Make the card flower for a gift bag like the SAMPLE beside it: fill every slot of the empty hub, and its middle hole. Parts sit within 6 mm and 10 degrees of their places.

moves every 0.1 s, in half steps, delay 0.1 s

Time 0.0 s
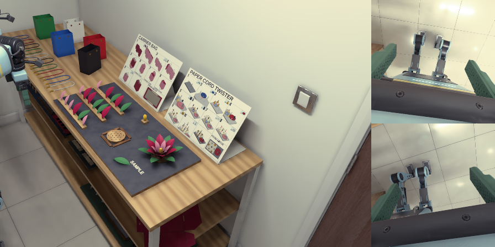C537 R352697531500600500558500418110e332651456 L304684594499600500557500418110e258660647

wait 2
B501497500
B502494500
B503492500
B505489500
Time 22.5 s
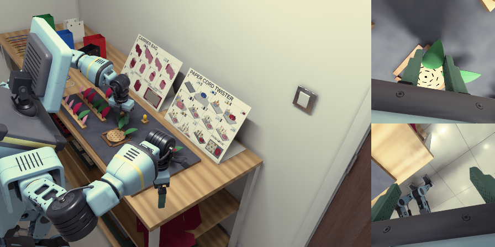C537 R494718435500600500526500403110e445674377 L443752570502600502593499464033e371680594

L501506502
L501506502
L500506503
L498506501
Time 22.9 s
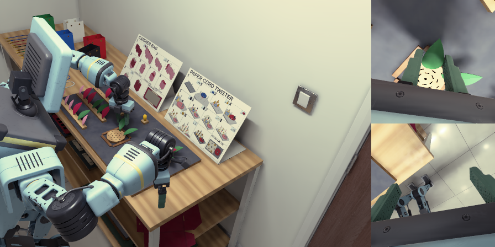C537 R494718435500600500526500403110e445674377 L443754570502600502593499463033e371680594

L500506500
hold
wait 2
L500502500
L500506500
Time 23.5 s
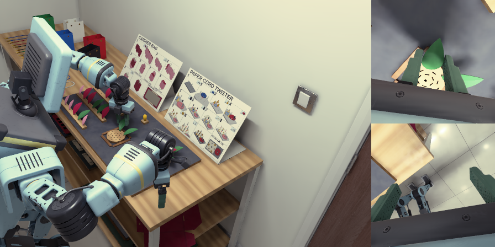C537 R494718435500600500526500403110e445674377 L443755570502600502593499463033e371681594

L500508500
L500506500500500500507
hold
hold
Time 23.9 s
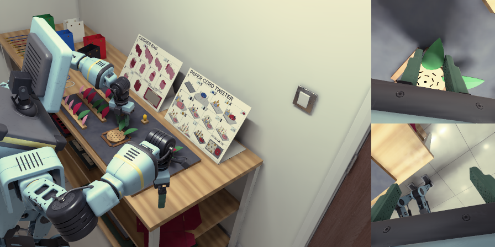C537 R494718435500600500526500403110e445674377 L443756570502600502593499464039e371681595

hold
L500496500
L500480500
L498462501
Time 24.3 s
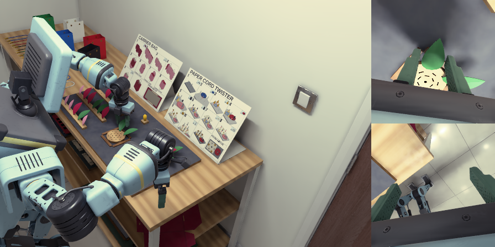C537 R494718435500600500526500403110e445674377 L443755570502600502593499463040e371682595

L486450511500506500500
L472450526500514500500
L448468553498526501500e438486535
L424490578500536503500e419512556
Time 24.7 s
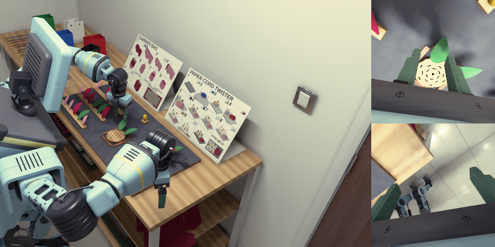C537 R494718435500600500526500403110e445674377 L439745574502600502590499457040e367678596

L408500596500544503500e402534567
L403502600498548504500e394536560
L416500584498542501500e408526542
L435502563498532501500e431518526
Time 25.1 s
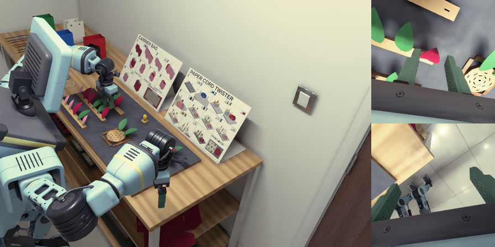C537 R494717436500600500526500403110e445674377 L420745594501600500572500430040e346683609

L464514538500518503500
L485524517501508502500
L497530505
L498524501
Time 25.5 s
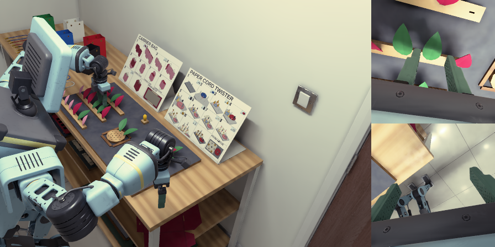C537 R494718435500600500526500403110e445674377 L413748601500600500563500422040e336686613

L500514500
hold
hold
hold
L500508500
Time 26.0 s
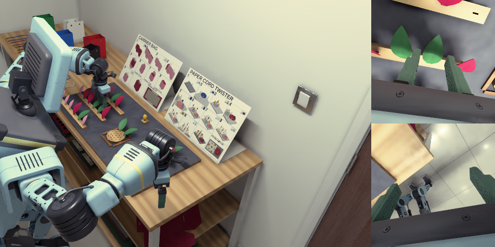C537 R494718435500600500526500403110e445674377 L413751601500600500563500422040e336688613

L500516500
L500520500
L500518500500500500496
L500514500
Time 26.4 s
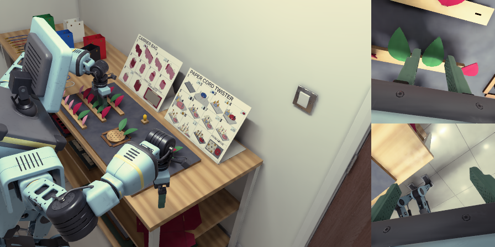C537 R494718435500600500526500403110e445674377 L413754601500600500563500422037e337689613

L500508500
hold
hold
hold
L500500500500500500497
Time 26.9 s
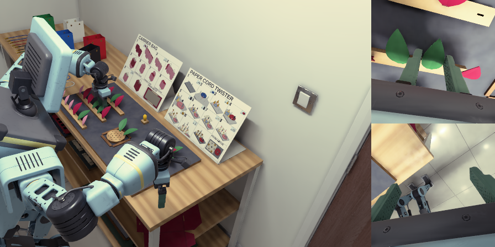C537 R494718435500600500526500403110e445674377 L413756601500600500563500422036e337690614

hold
hold
hold
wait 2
L500494500
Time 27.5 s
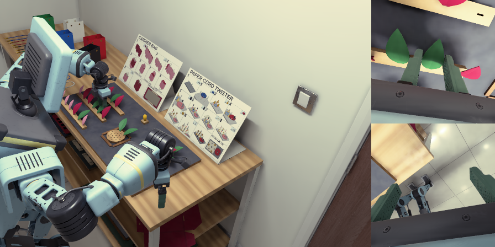C537 R494718435500600500526500403110e445674377 L413755601500600500563500422033e337690614

L500486500
L500476500
L500468500
L500472500
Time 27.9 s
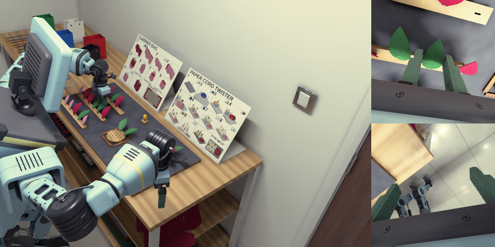C537 R494718435500600500526500403110e445674377 L413752601500600500563500422033e336689613

L500486500
hold
L502500499
hold
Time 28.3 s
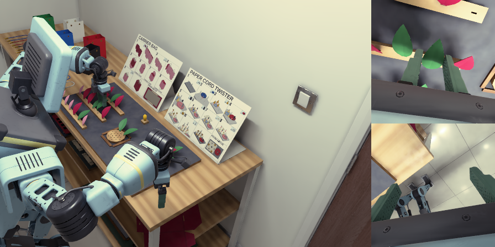C537 R494718435500600500526500403110e445674377 L413749601500600500563500422033e336688613

hold
hold
L500488497500498500500e499486496
L502476493500490500500
L509476477500468500500
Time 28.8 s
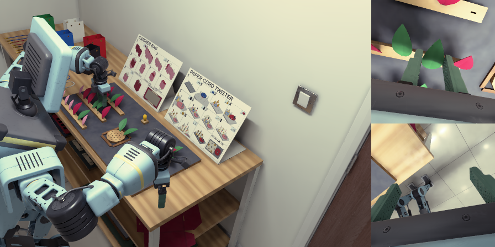C537 R494718435500600500526500403110e445674377 L413748601500600500563500423033e336686613

L517488460500446500500e521494494
L521496447500428500500e531500493
L523500440499418498500e537494488
L527500434500410497500e539480481
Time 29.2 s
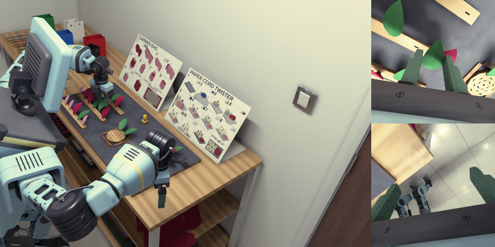C537 R494718435500600500526500403110e445674377 L416745593500600501587500450033e341684611

L527500432502406499500e544472475
L528502430500404500500e548472471
L528514430500404500500e550478470
L525522439502412499500
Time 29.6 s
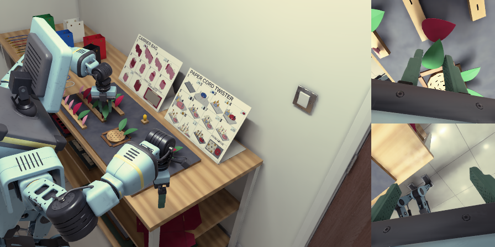C537 R494718435500600500526500403110e445674377 L422745579500600502599499515033e350679606

L517522455502436499500e537502482
L511518473499460498500e523518497
L504512489499482498500e510516502
L502504499500494500500
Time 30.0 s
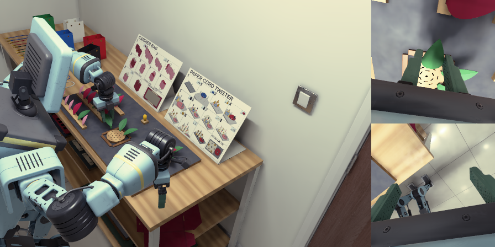C537 R494718435500600500526500403110e445674377 L426750569500600503580499560033e358679602

L500500500
hold
hold
L503504497
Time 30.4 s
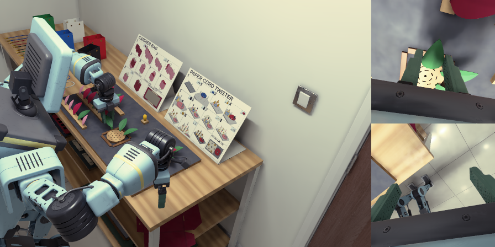C537 R494718435500600500526500403110e445674377 L426750568499600503578499562033e359680602

L505510493
L503512495
L502510499
L498506501
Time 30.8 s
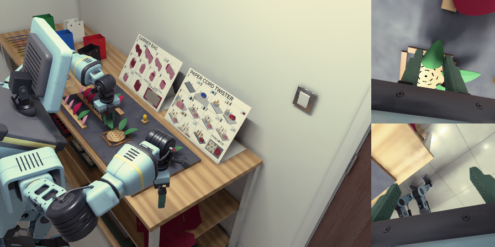C537 R494718435500600500526500403110e445674377 L427752567499600503578499562033e360681602

L498506501
L498506501
L498506501
L500504500
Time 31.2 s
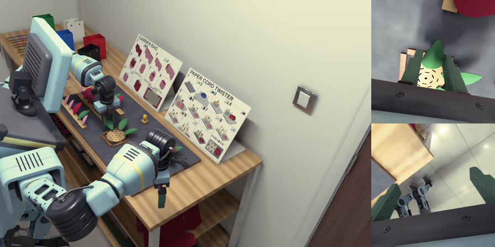C537 R494718435500600500526500403110e445674377 L427753567499600503578499562033e360681602

L500504500
hold
L500502500
hold
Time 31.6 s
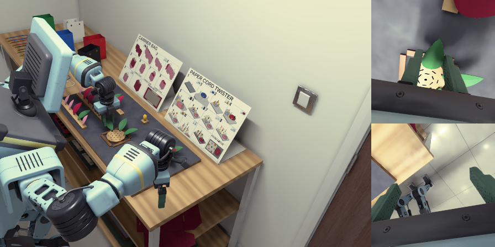C537 R494718435500600500526500403110e445674377 L427754567499600503578499562033e360682602

hold
L502502499
L502506499
L500506500
L498504501500500500507
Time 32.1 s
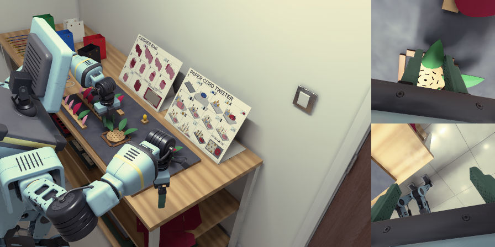C537 R494718435500600500526500403110e445674377 L427755567499600503578499562033e360682602

L500502500
hold
hold
L500496500
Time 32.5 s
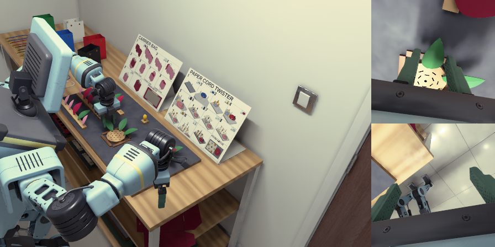C537 R494718435500600500526500403110e445674377 L427755567499600503578499562040e361682602

L497480503500504500500
L491462505500510500500
L476452512500532500500
L458454521499556498500
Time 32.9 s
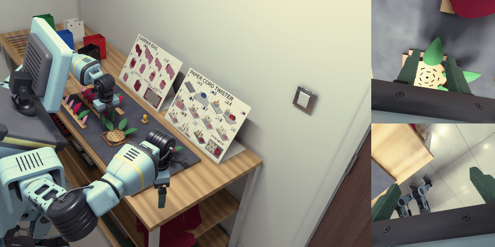C537 R494718435500600500526500403110e445674377 L425750568500600503582499557040e359681603

L437472531498582501500e428502533
L424490539498600501500e418514536
L418500541498608501500e413544542
L418502541500610503500e413572545
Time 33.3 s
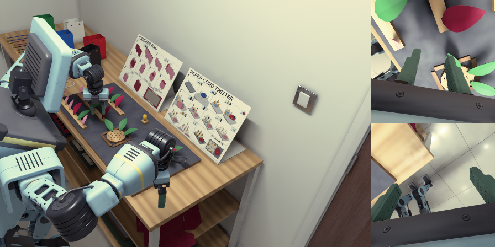C537 R494718435500600500526500403110e445674377 L412744575501600501600499498040e344681609

L422502540500606503500e420562532
L429504537500594503500
L446514526501570502500
L467524514501544502500
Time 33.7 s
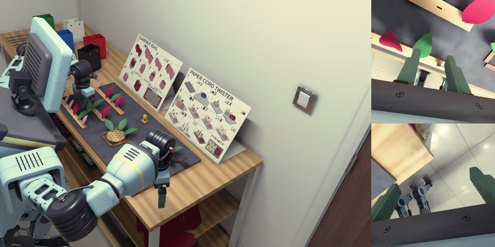C537 R494718435500600500526500403110e445674377 L396745583501600500573499432040e327694616

L485528507501522502500
L497526503
hold
L500504500
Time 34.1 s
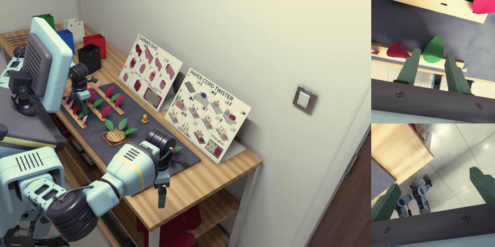C537 R494718435500600500526500403110e445674377 L393751585500600500562500422040e322697617

hold
hold
L502508499
L502516499
L500520500
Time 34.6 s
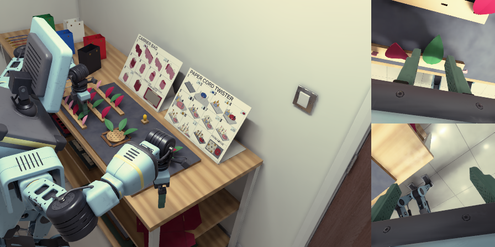C537 R494718435500600500526500403110e445674377 L393752584500600500563500422040e322698617

L500518500500500500496
L500512500
L500508500
hold
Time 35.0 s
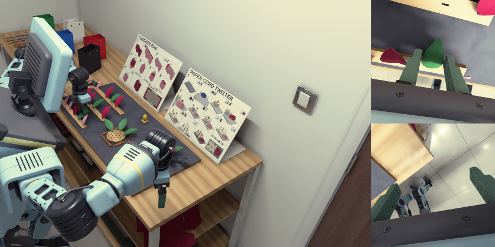C537 R494718435500600500526500403110e445674377 L393755584500600500563500422036e322699617

hold
hold
hold
hold
L500500500500500500497
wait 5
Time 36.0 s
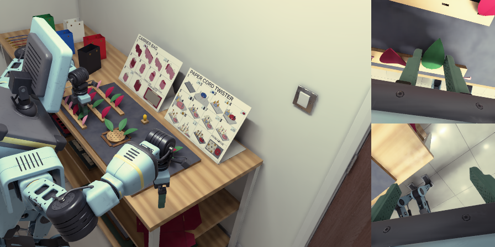C537 R494718435500600500526500403110e445674377 L393755584500600500563500422034e322700617

L500494500
L500486500
L500476500
L500468500
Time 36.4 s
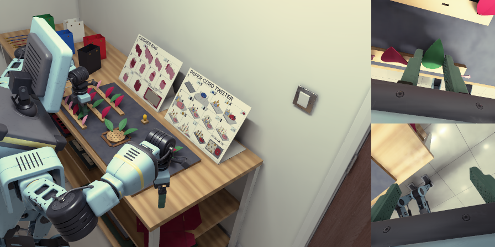C537 R494718435500600500526500403110e445674377 L393754584500600500563500422033e322699617

L500472500
hold
hold
hold
